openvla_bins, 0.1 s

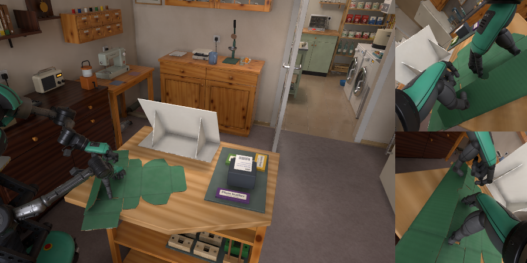R -363 238 1128, 7 85 53, -6 -52 85, 96, tips 15 -12 123, 21 106 124, 4 107 125, -13 107 122, -28 104 102. L -407 157 1202, 26 82 51, -96 29 1, 27, tips 17 -18 106, 16 -76 108, 6 -44 74, -10 -40 66, -21 -39 59. Base. Camera 791, 3 -87 -49

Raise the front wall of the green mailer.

128 128 128 128 128 128 235 129 128 128 128 128 128 128 128 128 128 128 128 128 128 128 132 132 131 128 127 130 69 128 128 128 128 128 128 128 128 128 128 128 128 128 128 128 128 128 128
